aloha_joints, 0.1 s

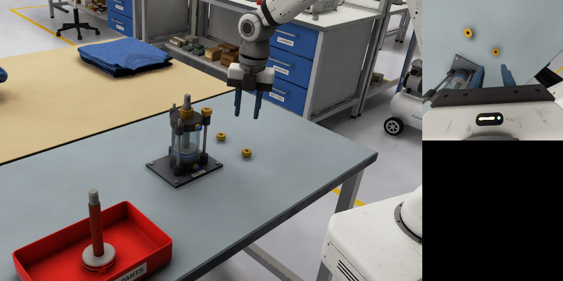R joints -24 24 108 0 48 59, 512 199 138, 0 0 -100, -58 -81 0, 38. Torso joints 480. Camera -327 716 611, 77 -39 -50, -41 -91 7
[-0.413, 0.413, 1.893, 0.004, 0.839, 1.030, 0.34, 0.480]

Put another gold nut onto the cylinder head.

[-0.391, 0.476, 1.941, 0.001, 0.728, 0.496, 0.34, 0.480]
